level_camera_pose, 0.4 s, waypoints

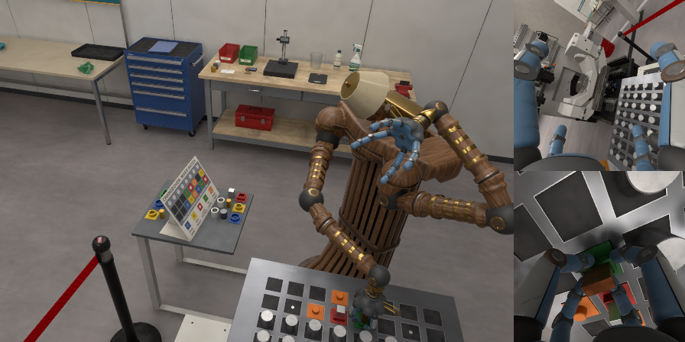R 492 1421 866, 0 100 0, -99 0 -14, 29, tips 0 -25 178, 36 1 179, -1 24 177, -38 0 178. L 427 691 1011, -78 28 -56, -52 22 83, 195, tips 0 110 179, 110 0 179, 0 -110 179, -110 0 179. Base. Camera 2346, 2 61 79, 100 -3 0
R623855466500600500401500486029t500500500i500500500m500500500r500500500 L607673503422528444448522583195t500500500i500500500m500500500r500500500 B500500500

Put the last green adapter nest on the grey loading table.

R619838469500600500401500484014t500520489i467500484m501475485r531499485 L607673503422529445449521583195
